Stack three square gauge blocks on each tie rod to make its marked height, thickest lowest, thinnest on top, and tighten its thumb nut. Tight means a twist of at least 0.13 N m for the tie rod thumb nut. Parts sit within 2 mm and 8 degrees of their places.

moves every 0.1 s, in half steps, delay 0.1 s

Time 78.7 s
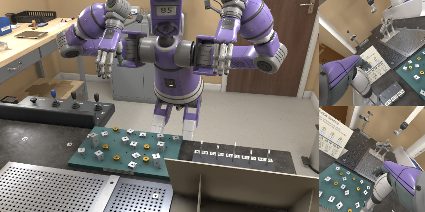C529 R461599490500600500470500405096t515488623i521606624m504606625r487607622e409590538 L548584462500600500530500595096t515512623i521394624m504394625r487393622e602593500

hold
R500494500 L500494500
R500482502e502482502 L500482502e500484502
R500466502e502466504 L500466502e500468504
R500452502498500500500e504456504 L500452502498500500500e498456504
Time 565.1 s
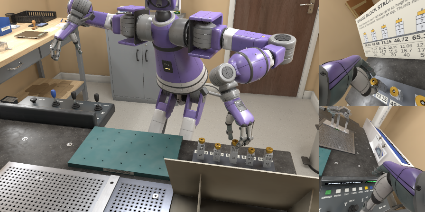C529 R400607556500600500427500432096t515488623i521606624m504606625r487607622e400583643 L564646446498600499427499569027t515475624i524432626m507432625r490460566e609588502

L498502502503434497500
L498498502502472498500
hold
hold
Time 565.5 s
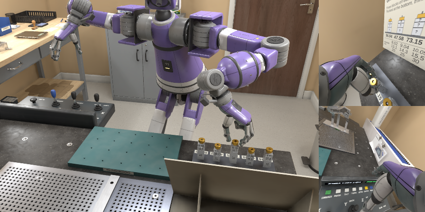C529 R400607556500600500427500432096t515488623i521606624m504606625r487607622e400584643 L564646446499600499406500535027t515475624i524432626m507432625r490460566e603587496

hold
hold
hold
L500502498
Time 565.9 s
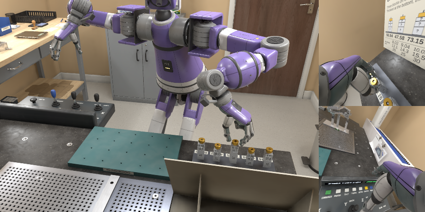C529 R400607556500600500427500432096t515488623i521606624m504606625r487607622e400584643 L564646447500600500406500535027t515475624i524432626m507432625r490460566e603587496

hold
hold
hold
Lt500495500i500506500m500505500
L500500502500502500500
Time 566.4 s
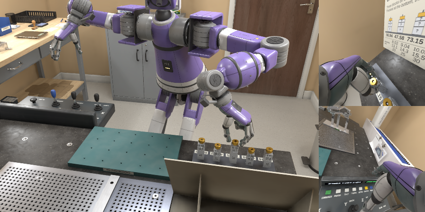C529 R400607556500600500427500432096t515488623i521606624m504606625r487607622e400584643 L564646446500600500406500535026t515474624i524433626m507433625r490460566e603587496

L500502502500504500500t500495500i500506500m500505500
L500502500500504500500t500495500i499507500m500505500
L500502500500506500500t500501500i499506500m500505500
L500502500500514500500t500501500i500501500m500505500
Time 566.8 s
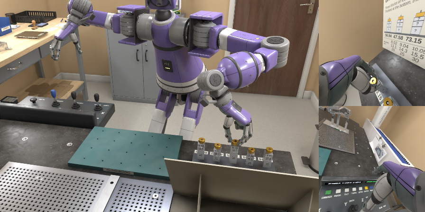C529 R400607556500600500427500432096t515488623i521606624m504606625r487607622e400584643 L564646446500600500408500538016t515470625i524439627m507439626r490460566e603587497

L500502500500550500500t501488496i499507497m499505497r500500499
L498502500500588502500t502475491i498512495m499508495r500500497
L498500500500604502500t503467486i497517493m499512493
L500500500500610500500t503469487r500500497
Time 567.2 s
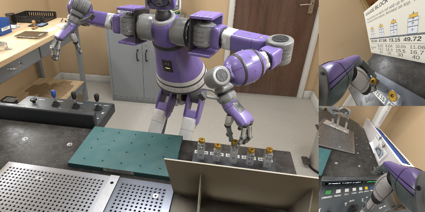C529 R400607556500600500427500432096t515488623i521606624m504606625r487607622e400584643 L564647446499600501442499581012t515468624i524441626m506440625r490460564e613588508

L500500500500610500500m499513494r500500497e553504587
L500498500500606502500t504471488
L500498500500596502500r500500497
L500500500498584502500
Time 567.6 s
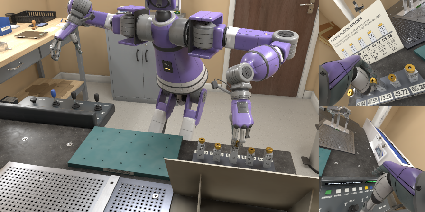C529 R400607556500600499427499432096t515488623i521606624m504606625r487607622e399584643 L564647446501600501518499598012t514467624i525441626m505440624r490460561e622588523

L500500500500580502500r500499497
L500500500500578502500
L500498500500578502500
L500500498500580500500r500499498
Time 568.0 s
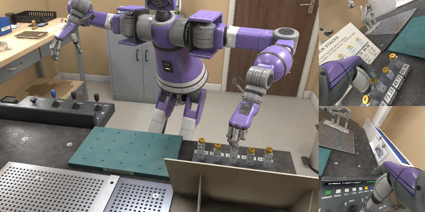C529 R400607556500600500427500432096t515488623i521606624m504606625r487607622e399584643 L564647446500600501570499572012t515467624i525441626m505441624r490459558e622587523

L500500498500586500500
L500498500500592500500
L498498500500600500500
L498498500500606500500
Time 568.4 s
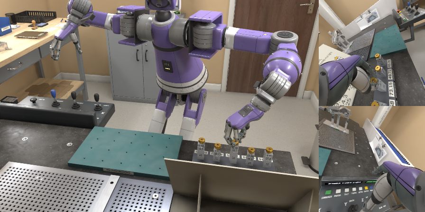C529 R400607556500600500427500432096t515488623i521606624m504606625r487607622e399584643 L564647446501600501599499510011t518468624i525440626m505442624r490458556e616588512

L498498500500608500500t500471488i495518493m501511495r500499499
L498498500500610500500e429500415
L498498500500610500500t496472488i496518492
L498498500500600498500e431494437
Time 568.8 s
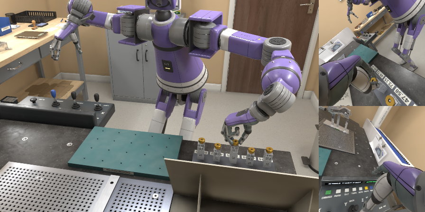C529 R400607556500600500427500432096t515488623i521606624m504606625r487607622e400583643 L564647446499600499575500434011t522467624i523439626m506443625r490457555e601589495

L500498502502558498500t493472488i498520492m500509495
Lt491472487
L502498502500504498500
Lt489472487
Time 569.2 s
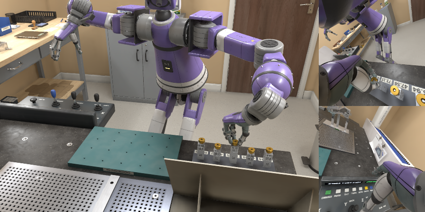C529 R400607556500600500427500432096t515488623i521606624m504606625r487607622e400584643 L564647446500600500556500417010t523466624i526440626m506443624r490457555e596588491

hold
hold
L500498502500536498500t489472488i495519492
L501498504500564498500
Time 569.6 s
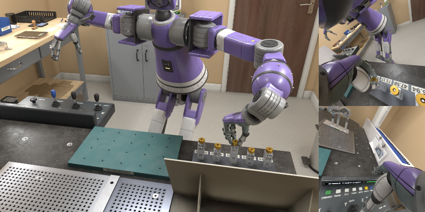C529 R400607556500600500427500432096t515488623i521606624m504606625r487607622e400584643 L564647446500600500547500412010t520467624i526440626m506442625r490457555e595588490

L500498502500546500500
L500498502500518500500t489472487
hold
hold
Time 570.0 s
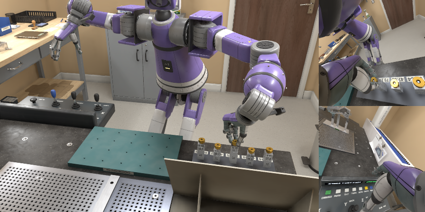C529 R400607556500600500427500432096t515488623i521606624m504606625r487607622e400584643 L564647446500600499529499404010t520467624i526440626m505443624r490457555e592588488

hold
Lt495480493i495514495m500507497
L500496502t496493498i498505499m500502499
Lt500501500i500499500m500499500
Lm500498500
Lt499501500i501499500m500497500
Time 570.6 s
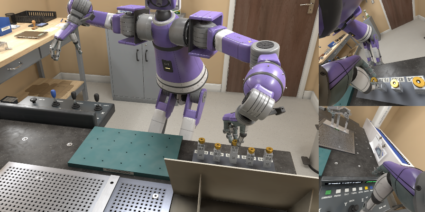C529 R400607556500600500427500432096t515488623i521606624m504606625r487607622e400584643 L564647446500600499528499404013t521468624i526438626m505442625r490457555e592588488

Lt499502500i500498500m500497500
Lt498505500i500493500m500494500r500501502
Lt496508499i499493499m501490500r500501505
Lt495505500i498495499m501492500r500501505
